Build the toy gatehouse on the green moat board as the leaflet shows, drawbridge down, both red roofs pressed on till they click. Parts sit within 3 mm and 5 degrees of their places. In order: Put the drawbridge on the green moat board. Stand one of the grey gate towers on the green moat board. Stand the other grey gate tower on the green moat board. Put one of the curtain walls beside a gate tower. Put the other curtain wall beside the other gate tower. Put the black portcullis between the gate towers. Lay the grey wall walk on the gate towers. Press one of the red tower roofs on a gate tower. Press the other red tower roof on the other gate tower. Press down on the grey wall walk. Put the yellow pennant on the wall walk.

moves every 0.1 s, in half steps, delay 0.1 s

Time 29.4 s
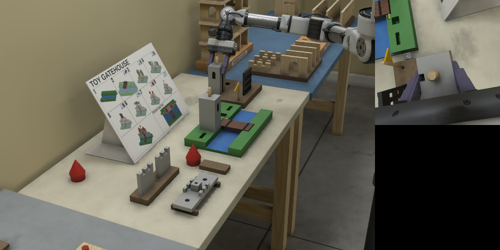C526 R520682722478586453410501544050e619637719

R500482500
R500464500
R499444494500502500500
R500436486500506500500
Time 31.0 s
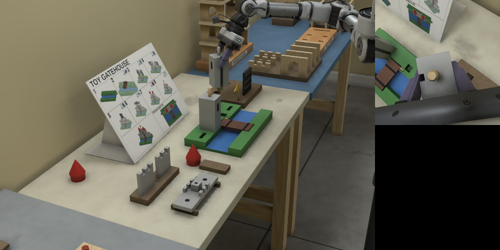C526 R520665699452586481464500593050e638625723

R502500461498538498500
R502504461498538500500
R502504461500538500500
R504504461500538500500e477478495
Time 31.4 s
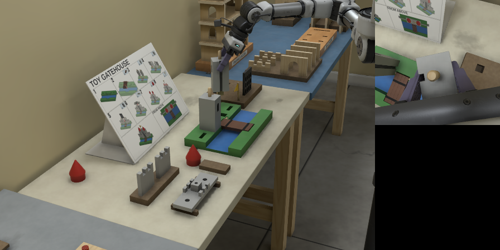C526 R520665691448586495492501600050e638619723

R504504461500538500500
R503506463500538500500
R504508461500538500500
R506510461500538500500
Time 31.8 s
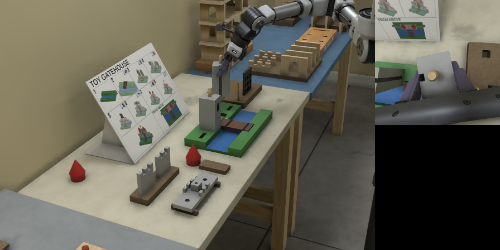C526 R521666683449586511520500598050e631614722

R506512459500536500500
R503514455498532500500
R504520459498518500500
R503522467500506498500
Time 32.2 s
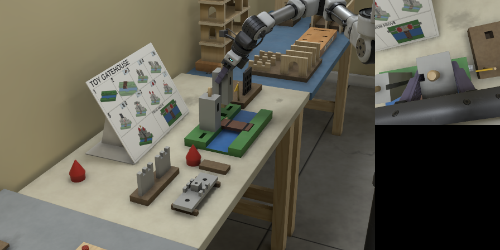C526 R522669673453585522543500590050e620611719

R503514481
R501504494
hold
hold
R500506500
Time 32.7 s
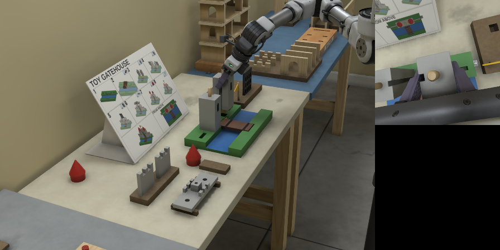C526 R522672670454586523544500590050e616612718

R498514498
R498516498
R500514500
R502516500500500502500
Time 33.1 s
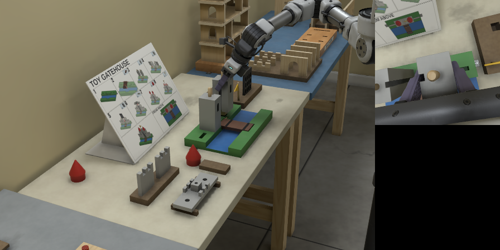C526 R522675670454586523544500590050e616614718

R500518500
R500520500
R500518498
R500510498
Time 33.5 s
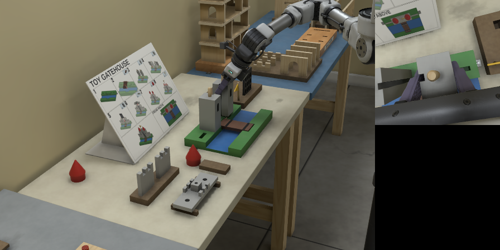C526 R522679670453585523544500590050e616616718

hold
hold
R500500500498502502512
hold
R500500500498500500500
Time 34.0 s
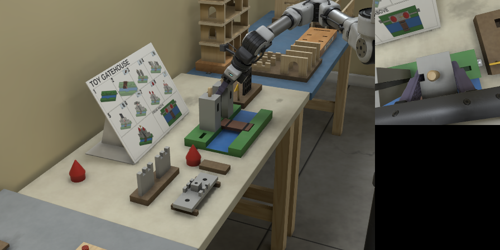C526 R522680670453585523545500589050e615617718

hold
hold
hold
R500490500
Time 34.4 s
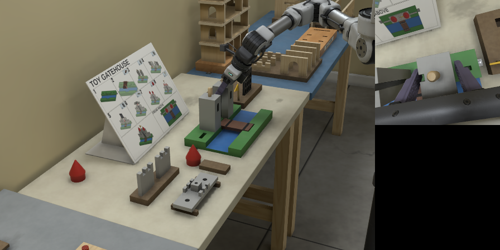C526 R522680670453585523545501589062e615617718

R500474500
R500452500
R500428498
R494418487500496500500
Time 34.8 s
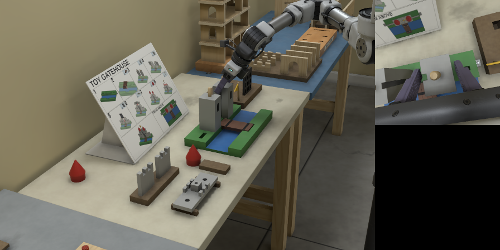C526 R522675670453585523545501589062e616614718

R483420466500490500500
R470436446500480500500
R462458435500470500500
R461478431500464498500
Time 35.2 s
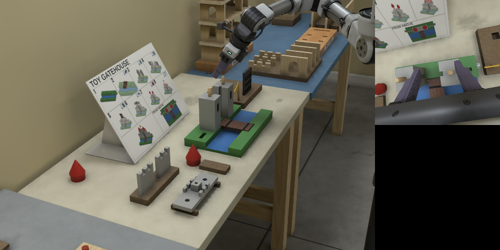C526 R518658663452585519538501593062e613606716

R461490429500462498500
R461498427500462500500
R461502427500462500500
R461506427500464500500
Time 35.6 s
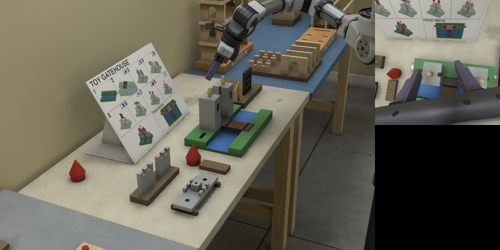C526 R510655648449586505511500599062e602607711

R463508427498464500500
R463510429498462500500
R463512429500462500500
R463514429500464500500
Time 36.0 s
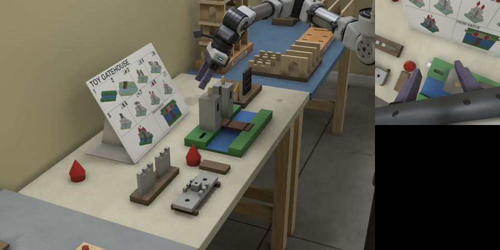C526 R503657634450586492486501599062e592610706

R465516428500464500500
R465518430500462500500
R465520430500462500500
R465520430500464500500
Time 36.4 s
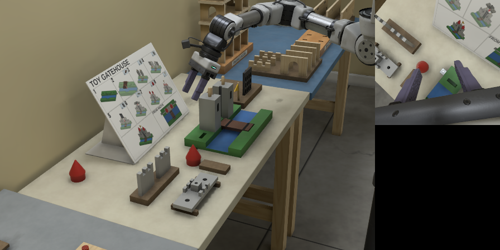C526 R494661616456587478456501590062e581615698

R465520432500464500500
R465524432500464500500
R468526434500464500500
R468526434500462500500
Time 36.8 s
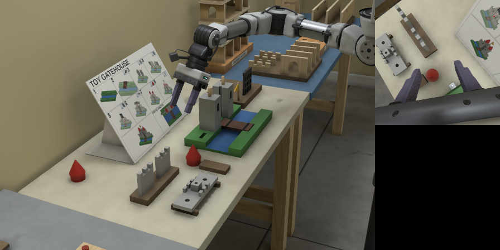C526 R488665603463587468436501577062e571621687

R468526434500462500500
R465530432500466502500
R463536429500470502500
R465546432500478500500
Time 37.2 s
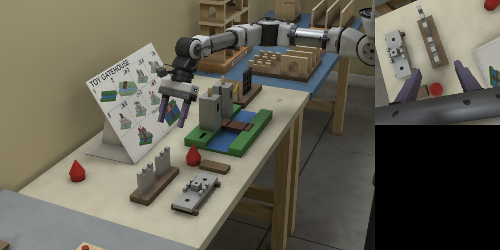C526 R480672587475587458415501553062e562626673

R469560442500490500500
R476566461
R489564483
R498556498
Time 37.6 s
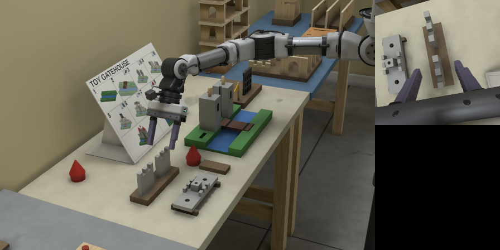C526 R473684574480588456410501544062e556633658

R500544502
R500528500
R500512500
R500502500
